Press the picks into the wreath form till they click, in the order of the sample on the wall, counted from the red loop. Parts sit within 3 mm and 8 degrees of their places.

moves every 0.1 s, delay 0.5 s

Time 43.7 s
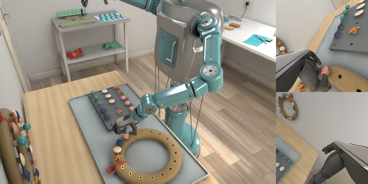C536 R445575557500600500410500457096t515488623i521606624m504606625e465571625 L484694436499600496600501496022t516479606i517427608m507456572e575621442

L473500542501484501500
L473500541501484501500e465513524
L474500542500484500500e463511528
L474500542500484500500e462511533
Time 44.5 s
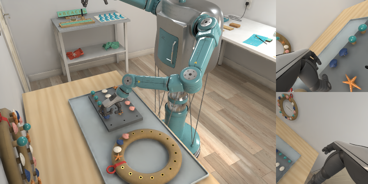C536 R445575557500600500410500457096t515488623i521606624m504606625e465571626 L463692470499600498592502540023t517480606i517427608m507457574e552632457

L485502524500491501500
L490503516500493501500
L495502508
hold
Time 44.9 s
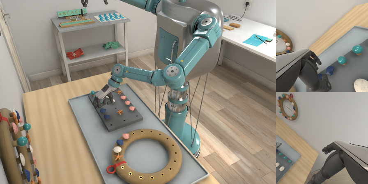C536 R445575557500600500410500457096t515488623i521606624m504606625e465571626 L452692488499600499579501561023t517480606i517427608m507457574e536635474

hold
hold
L500507500t500499500i500501500
L500513500t500497500i500503499m500500498
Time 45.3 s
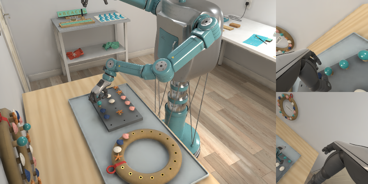C536 R445575557500600500410500457096t515488623i521606624m504606625e465571626 L446692497499600499571502571023t517480606i517427608m507457574e530635484

L500513500t500499500i500501500m499500500
L500510499t500497499i500503499m500500499
L500506499t500499500i500500501m500500501
Lt500499500i500502500
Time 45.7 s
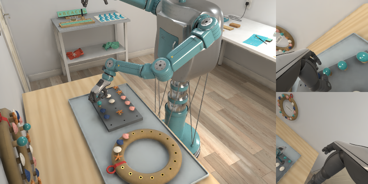C536 R445575557500600500410500457096t515488623i521606624m504606625e465571626 L446693497498600499571502571023t517480606i517427608m507457574e530636484

Li500499501m500500501
Lt500501500
Lt500498500i500503500
Lt501496501i501505500
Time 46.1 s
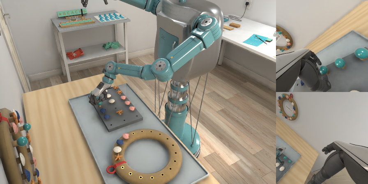C536 R445575557500600500410500457096t515488623i521606624m504606625e465571626 L446698497499600499571502571019t517477606i517430607m506456573e531637486

Li501505500
Lt501496500i501505500
Li500505500
Lt500502499i500501499
Lt499500499i500502498m500500499
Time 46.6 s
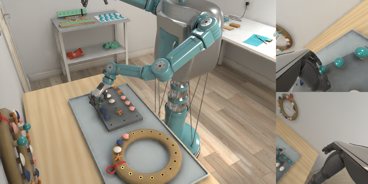C536 R445575557500600500410500457096t515488623i521606624m504606625e465571626 L446698497499600499571502570016t517475606i517432608m506457574e531637486

Lt500498499i501502498m500500497
Lt500496499i500503499
L500498500i500503499m500500497
L500496500t500496499i500505499m500500497
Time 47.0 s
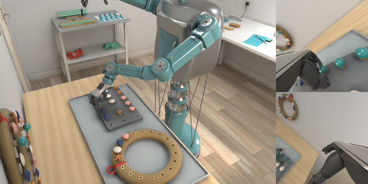C536 R445575557500600500410500457096t515488623i521606624m504606625e465571626 L446698497499600499571502570012t517473607i518436608m506457574e531637486

L500493500i501506498m500500497
L500489500m500500497
L500485500t500498499i501504499m500500497
L500483500m500499498
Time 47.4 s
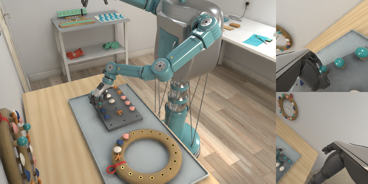C536 R445575557500600500410500457096t515488623i521606624m504606625e465571626 L446698497499600499571502570012t517472606i518436608m506456571e531637486

L500489500
hold
hold
L504494496500498500500
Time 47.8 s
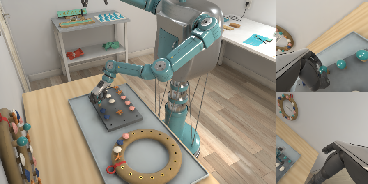C536 R445575557500600500410500457096t515488623i521606624m504606625e465571626 L446693497498600499571502571011t517472607i518436608m506456567e530636484

L509488491500496500500e504495488
L516489482500493500500e508496482
L522492475500490499500
L528497469500488499500
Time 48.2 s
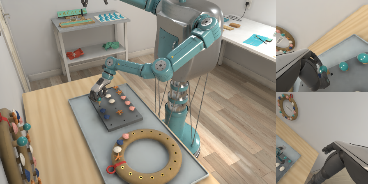C536 R445575557500600500410500457096t515488623i521606624m504606625e465571626 L446690497499600499571502571012t517472607i518436608m506456566e530635483

L531499465500487500500m500500501
L533500463500487500500i500505498m500501500
L532500463500487500500t500497498m500500499e525501475
L532501464500487499500m500500498
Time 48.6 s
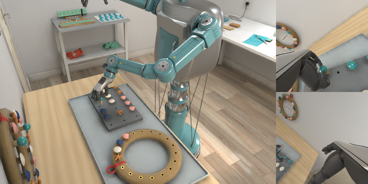C536 R445575557500600500410500457096t515488623i521606624m504606625e465571626 L452686490499600499563502577012t517472607i518436608m506455566e534634476

L533500464500487499500i501505498m500499498
L533500463500487500500t500499498i501504498m500500499
L533500463500487500500m500500501
L532501463500487499500t500499499e525495483
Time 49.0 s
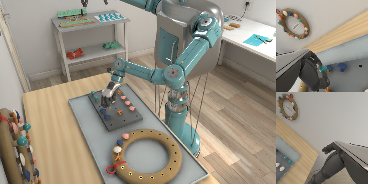C536 R445575557500600500410500457096t515488623i521606624m504606625e465571626 L466686474499600498547502588011t517472607i517436608m506456566e545636465

L531501464500487499500m500500502e524494484
L529502468500488500500e523496487
L525503473500490500500e519497491
L517507481500493499500
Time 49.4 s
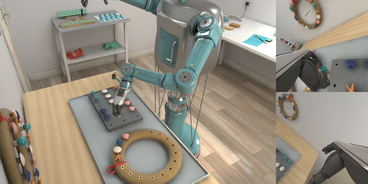C536 R445575557500600500410500457096t515488623i521606624m504606625e465571626 L480686458499600499529502596012t518472606i518436608m506455565e557636457

L509510489500495499500
L504507496
hold
L500500500
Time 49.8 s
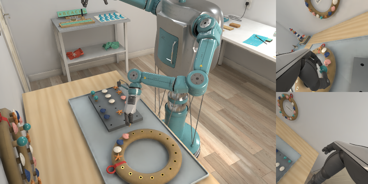C536 R445575557500600500410500457096t515488623i521606624m504606625e465571626 L492686444499600499512501599012t518473607i518436608m506455566e567634451

hold
L499501500
L499504499
L499508499
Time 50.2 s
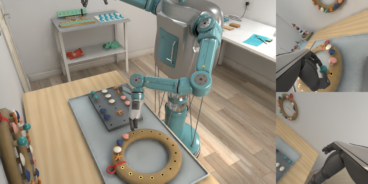C536 R445575557500600500410500457096t515488623i521606624m504606625e465571626 L495689441500600499507501600012t518473607i518436608m506455567e568635451

L500512499
L500512500
L500508500
hold
hold
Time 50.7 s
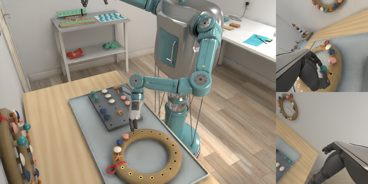C536 R445575557500600500410500457096t515488623i521606624m504606625e465571626 L495691441500600499507501600012t518473607i518436608m506455567e568635451

hold
L500502501t499496498i501506497
L500505501t500492497i502509496
L501509501t500490496i502511495m500500498
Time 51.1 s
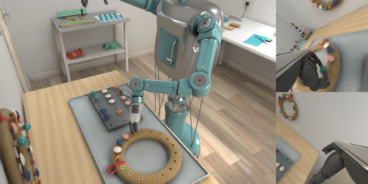C536 R445575557500600500410500457096t515488623i521606624m504606625e465571626 L495694441500600499507501600012t518473607i518436608m506455567e568637452

L502511501t501489495i502512494m500500497
L502511501500500500500t501487494i502514493
L502510501t501485493i502516492
Lt502483492i503518491
Lt502481491i504520490m500499499
